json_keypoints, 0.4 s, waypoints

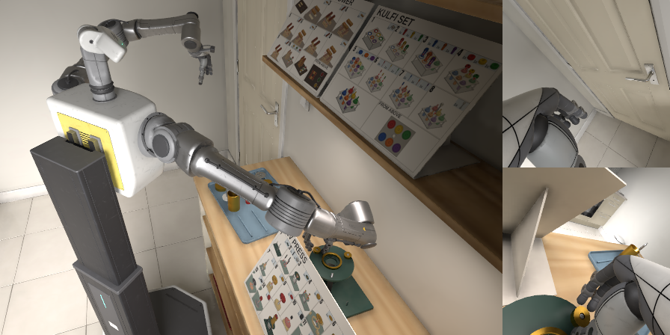R 285 -645 119, 1 0 -100, -4 100 0, 30, tips 15 27 134, 26 73 136, 6 73 135, -11 46 65. L 662 81 488, 0 0 -100, -94 -35 0, 104, tips 9 10 133, 25 -112 135, 6 -113 135, -11 -113 131. Base. Camera -555 -843 1083, 70 40 -59, 49 -87 1
{"right": {"points": [283.6, -644.8, 239.3, 286.0, -669.3, 119.2, 284.1, -619.8, 119.3], "thumb": [14.7, 27.4, 134.3], "index": [26.1, 73.1, 135.8], "middle": [6.4, 73.1, 135.2], "ring": [-10.6, 45.7, 65.1]}, "left": {"points": [662.6, 81.1, 607.6, 604.4, 60.1, 487.6, 720.5, 102.8, 487.5], "thumb": [8.8, 9.9, 133.1], "index": [24.9, -112.5, 134.8], "middle": [6.5, -112.6, 135.3], "ring": [-11.4, -113.2, 131.3]}, "base": [0.0, 0.0, 0.000]}

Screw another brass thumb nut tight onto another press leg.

{"right": {"points": [283.7, -646.1, 240.6, 303.5, -660.0, 120.6, 264.5, -631.4, 120.6], "thumb": [14.6, 27.8, 134.3], "index": [25.1, 73.1, 135.8], "middle": [6.4, 72.3, 135.1], "ring": [-10.6, 43.3, 70.9]}, "left": {"points": [661.9, 81.5, 608.0, 603.7, 60.3, 488.1, 719.8, 103.0, 487.9]}}
